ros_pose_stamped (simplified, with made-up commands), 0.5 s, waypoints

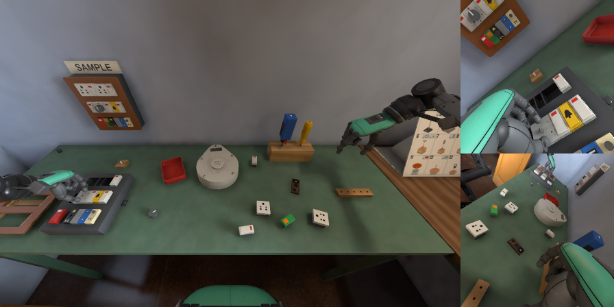R 521 -422 171, -2 -1 -100, 9 100 -2, 43, tips 15 7 125, 15 87 125, 7 44 74, -10 40 66, -22 39 59. L 417 520 67, 1 -2 -100, -100 0 -1, 12, tips 15 -27 124, 15 -65 125, 6 -43 74, -10 -40 66, -21 -39 60. Base. Head 0 38. Camera 131 -2 537, 72 0 -70, 0 -100 0
right_pose: {position: {x: 0.5207, y: -0.4223, z: 0.1709}, orientation: {x: -0.043, y: -0.999, z: 0.008, w: 0.008}}
right_gripper: {position: 0.0434}
right_thumb: {thumb_x: 0.0148, thumb_y: 0.0068, thumb_z: 0.1247}
right_index: {index_x: 0.0152, index_y: 0.0865, index_z: 0.1254}
right_middle: {middle_x: 0.0066, middle_y: 0.0439, middle_z: 0.0739}
right_ring: {ring_x: -0.0098, ring_y: 0.0399, ring_z: 0.0659}
right_little: {little_x: -0.0215, little_y: 0.0393, little_z: 0.0594}
left_pose: {position: {x: 0.4171, y: 0.5195, z: 0.0665}, orientation: {x: 0.709, y: -0.705, z: 0.010, w: 0.005}}
left_gripper: {position: 0.0122}
left_thumb: {thumb_x: 0.0151, thumb_y: -0.0272, thumb_z: 0.1243}
left_index: {index_x: 0.0149, index_y: -0.0655, index_z: 0.1252}
left_middle: {middle_x: 0.0065, middle_y: -0.0433, middle_z: 0.0743}
left_ring: {ring_x: -0.0097, ring_y: -0.0401, ring_z: 0.0664}
left_little: {little_x: -0.0207, little_y: -0.0391, little_z: 0.0598}
base: {forward: 0.0000, left: 0.0000, turn_left: 0.000}
head: {pan: 0.001, tilt: 0.662}

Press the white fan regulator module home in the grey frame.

right_pose: {position: {x: 0.5222, y: -0.4206, z: 0.1712}, orientation: {x: -0.043, y: -0.999, z: 0.009, w: 0.009}}
right_gripper: {position: 0.0442}
right_thumb: {thumb_x: 0.0152, thumb_y: 0.0067, thumb_z: 0.1247}
right_index: {index_x: 0.0153, index_y: 0.0866, index_z: 0.1255}
right_middle: {middle_x: 0.0066, middle_y: 0.0437, middle_z: 0.0734}
right_ring: {ring_x: -0.0099, ring_y: 0.0408, ring_z: 0.0653}
right_little: {little_x: -0.0213, little_y: 0.0393, little_z: 0.0594}
left_pose: {position: {x: 0.4167, y: 0.5167, z: 0.0760}, orientation: {x: 0.709, y: -0.705, z: 0.008, w: 0.006}}
left_gripper: {position: 0.0396}
left_thumb: {thumb_x: 0.0151, thumb_y: -0.0067, thumb_z: 0.1241}
left_index: {index_x: 0.0149, index_y: -0.0893, index_z: 0.1250}
left_middle: {middle_x: 0.0063, middle_y: -0.0431, middle_z: 0.0740}
left_ring: {ring_x: -0.0098, ring_y: -0.0403, ring_z: 0.0660}
left_little: {little_x: -0.0208, little_y: -0.0392, little_z: 0.0592}
base: {forward: 0.0000, left: -0.0004, turn_left: 0.000}
